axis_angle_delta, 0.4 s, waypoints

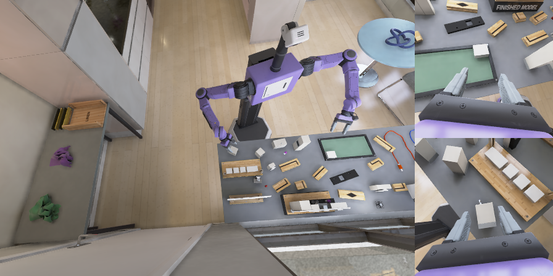R 353 -414 103, 38 35 -85, 68 -73 0, 62. L 526 325 140, 55 -38 -74, -58 -82 0, 69. Base. Camera 741 -630 1347, -39 5 -92, 33 94 -9

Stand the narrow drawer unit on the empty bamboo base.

right position: 2.2 2.0 -1.0; rotation: -0.68 0.73 0.00 31.5; gripper: 6.5
left position: 0.1 0.0 0.0
base: 0.0 0.0 0.0
